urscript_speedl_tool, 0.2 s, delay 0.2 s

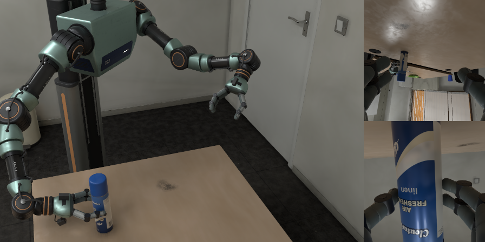R -259 917 1002, 95 20 25, -25 0 97, 51, tips 0 -39 145, 12 29 147, -12 28 147. L 170 765 1360, -44 64 -63, 82 0 -57, 88, tips 0 53 146, 12 -52 147, -12 -52 147. Camera 1748, 0 51 86, 100 -1 0

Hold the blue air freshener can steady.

speedl(in_tool([-0.084, 0.058, 0.124, 0.00, 0.00, 0.00]), a=5) # right
rq_move(185) # right
set_thumb([0.000, 0.005, -0.003]) # right
set_index([0.000, -0.007, -0.003]) # right
set_middle([0.000, -0.005, -0.003]) # right
speedl(in_tool([0.000, 0.000, 0.000, 0.00, 0.00, 0.00]), a=5) # left
rq_move(76) # left
set_thumb([0.000, 0.000, 0.000]) # left
set_index([0.000, 0.000, 0.000]) # left
set_middle([0.000, 0.000, 0.000]) # left
